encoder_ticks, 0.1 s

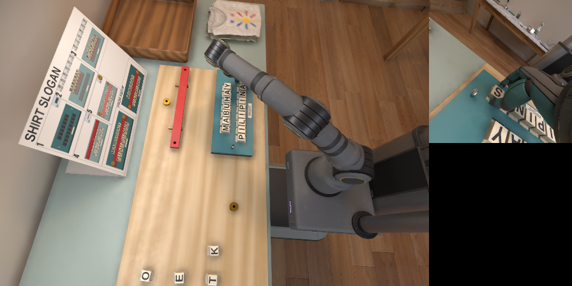R joints 8 49 -42 66 -2 95 138, 383 -318 45, 0 -19 -98, -100 -1 0, 12, tips 13 22 104, 13 57 105, 5 36 55. Torso joints 358. Base. Camera 500 223 739, -4 -38 -93, -100 -7 7
2140,2601,1568,2800,2020,3131,3622,12,13,22,104,13,57,105,5,36,55,358,0,0,2048

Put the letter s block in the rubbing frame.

2140,2595,1565,2792,2017,3144,3617,16,13,19,104,13,60,105,5,36,55,358,0,0,2048
